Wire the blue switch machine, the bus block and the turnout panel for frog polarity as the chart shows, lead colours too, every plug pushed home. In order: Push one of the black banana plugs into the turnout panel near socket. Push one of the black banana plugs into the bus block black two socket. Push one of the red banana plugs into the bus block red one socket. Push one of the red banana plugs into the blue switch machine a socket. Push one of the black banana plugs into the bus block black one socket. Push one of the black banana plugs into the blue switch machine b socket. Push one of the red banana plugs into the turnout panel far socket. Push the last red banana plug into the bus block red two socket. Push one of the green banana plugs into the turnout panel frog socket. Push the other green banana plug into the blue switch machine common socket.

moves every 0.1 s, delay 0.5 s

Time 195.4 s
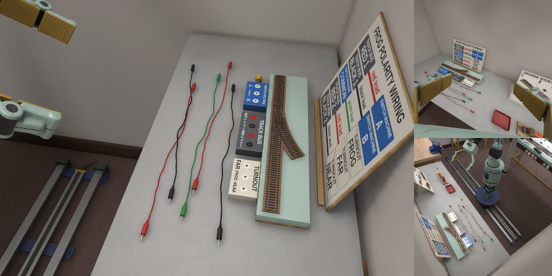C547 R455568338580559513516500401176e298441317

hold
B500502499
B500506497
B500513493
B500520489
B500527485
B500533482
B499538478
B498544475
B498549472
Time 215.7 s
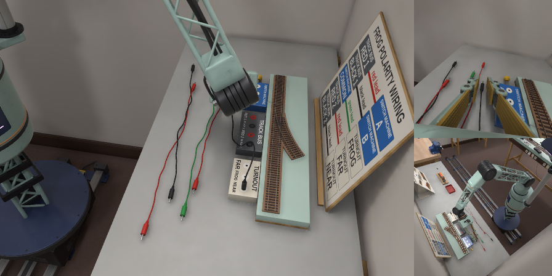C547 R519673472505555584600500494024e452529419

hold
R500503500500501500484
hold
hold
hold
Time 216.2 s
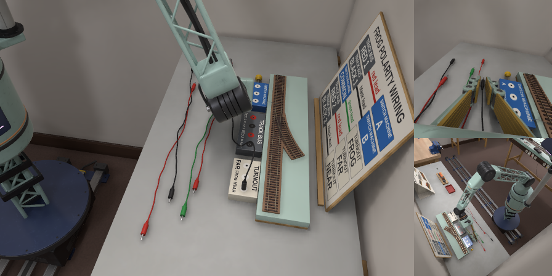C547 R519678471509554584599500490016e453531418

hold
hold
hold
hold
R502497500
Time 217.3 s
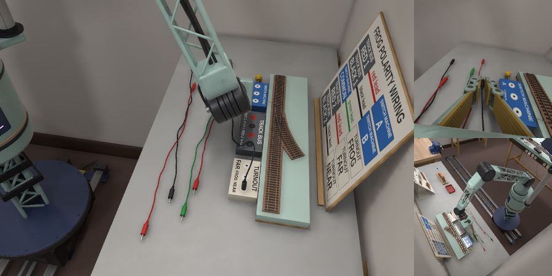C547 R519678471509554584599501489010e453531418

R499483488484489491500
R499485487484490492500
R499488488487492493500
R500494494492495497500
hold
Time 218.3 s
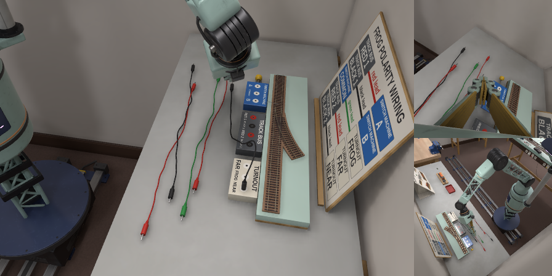C547 R518661463508577563596477516000e439505428

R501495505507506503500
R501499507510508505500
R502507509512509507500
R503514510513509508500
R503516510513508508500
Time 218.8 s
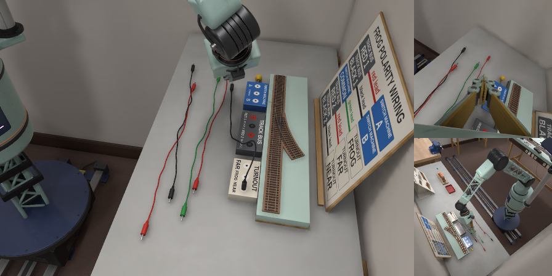C547 R518662464507578562596478517000e439505429

R502516509512508507500
R502517508511507506500
R500516507509506505500
R501514505507504504500
R500510504505503502500
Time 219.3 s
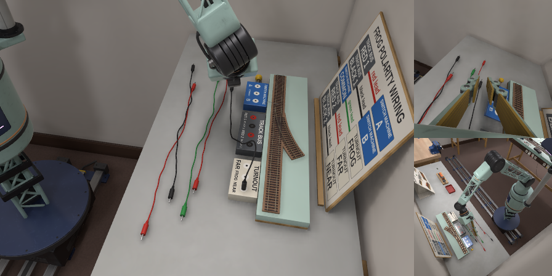C547 R519663468509568573599487501024e442511425

R500508502503502501500
R499505501
R500503500
hold
hold
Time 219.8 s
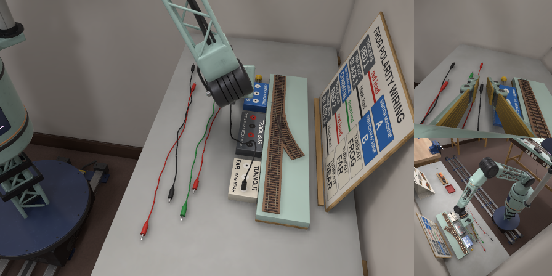C547 R520671472510556582599499489024e449524420

hold
R500506500500500500491
R500512500500500501500
R500514500
R500510500
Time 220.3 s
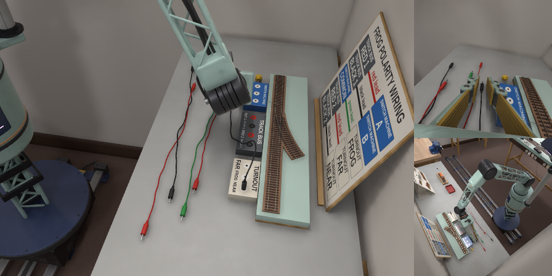C547 R520674472511554583599500487024e451527419

R500506500
R500503500
R501503500499500499485
hold
hold
hold
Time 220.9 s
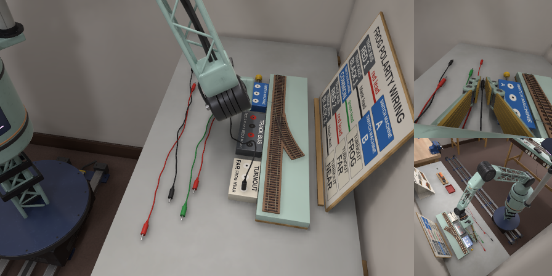C547 R520678472510554584599501488015e453531419

hold
R501503499499501500500
hold
hold
R501497500
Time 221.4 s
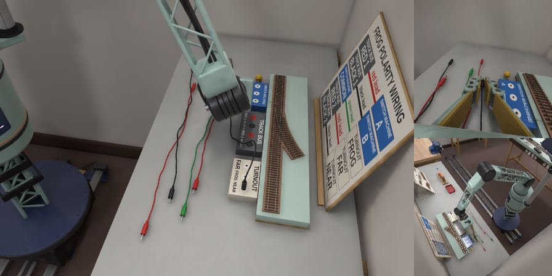C547 R519678472510554584599501488010e453531419

R501490499
R501483498496498497500
R500478497493495495500
R499478494489492493500
R499479491486490492500
R499481489485489491500
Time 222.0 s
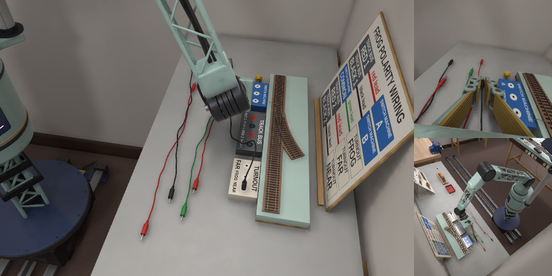C547 R519678472510554583599501487010e453531419

R499483488485489491500
R498485487484490491500
R498486486484490492500
R498487485484489492500
R499489484484489492500
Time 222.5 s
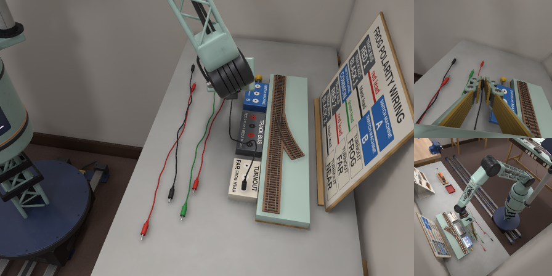C547 R519668469509564576599489497010e446517423

R498490484484489492500
R498491483484489492500
R498491482484488492500
R498492482484488493500
R498493482484488493500
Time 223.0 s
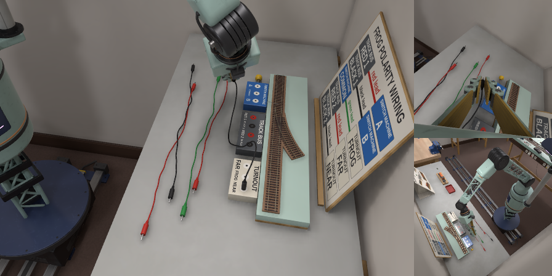C547 R519660462509580559595475520010e437503430

R498494481484488493500
R498495480484488493500
R498496479484488493500
R498497479485487493500
R498497478485487493500
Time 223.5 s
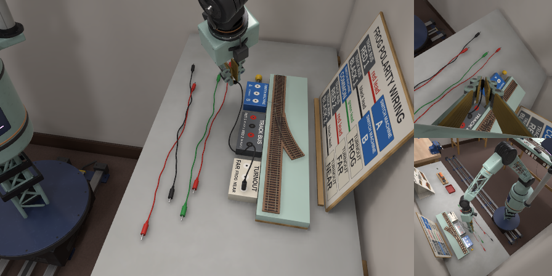C547 R518655454511591540584470545010e429492436

R499498478485487494500
R499499477485486494500
R500501476486486494500
R500501475486486494500
R500503475487486494500
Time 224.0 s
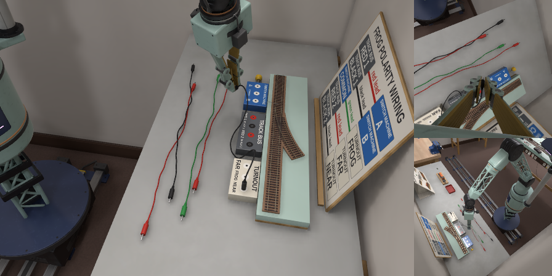C547 R517653443518597519567474570010e422485441

R501505474487486494500
R502509470488487491500
R503512468489489489500
R505516469492493487500
R508520473494496486500
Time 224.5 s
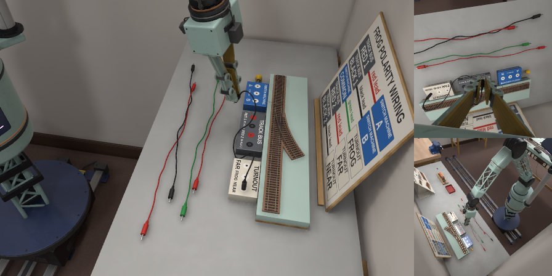C547 R516652431526596502544486589010e418481442

R510521477496497488500
R510519482498497492500
R509515491499498496500
R506511496499499499500
R503506499
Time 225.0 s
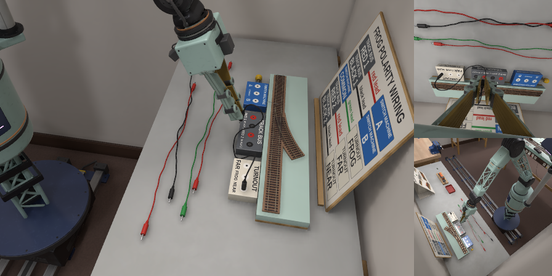C547 R518657417542590491523498597010e419482438

hold
hold
R500501500
hold
hold
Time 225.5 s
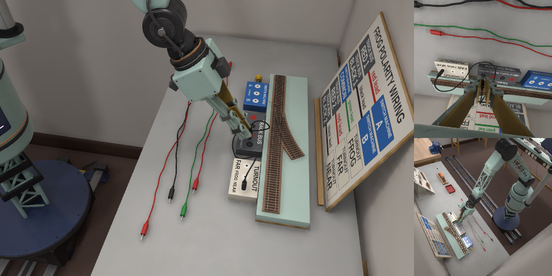C547 R523665410553584490518500598010e425489431

hold
R500502499499500499500
R499504499499500498500
R499506499
R499506500
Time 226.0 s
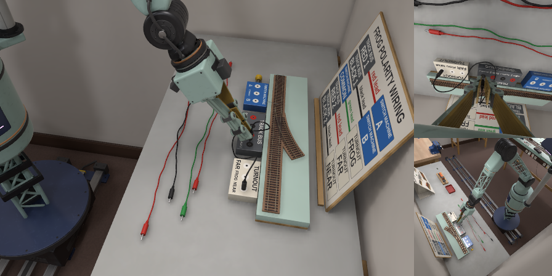C547 R523666410553584490518500598010e426490431

R500507500500500499500
R500508500
R500510500
R501512500
R500510500
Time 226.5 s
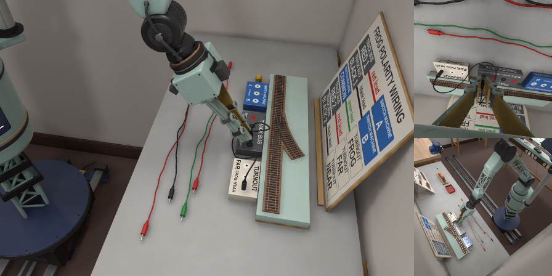C547 R523667410555583489518501598010e427491431

R500511500
R500505500
R500499500
hold
hold
